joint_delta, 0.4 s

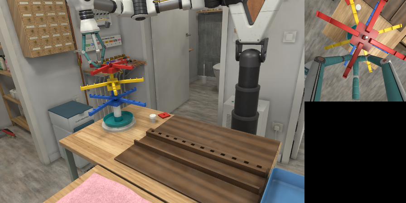R joints 73 66 -60 63 -101 102 169, 545 -531 1147, -4 5 -100, 99 11 -3, 5, tips 0 -15 199, 6 4 198, -4 4 198. Torso joints 533. Base. Camera 1140 268 1339, -71 -59 -38, -61 79 -7

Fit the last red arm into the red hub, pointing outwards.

R500501500501500500501495t500504498i499497499m501497499 B500500500
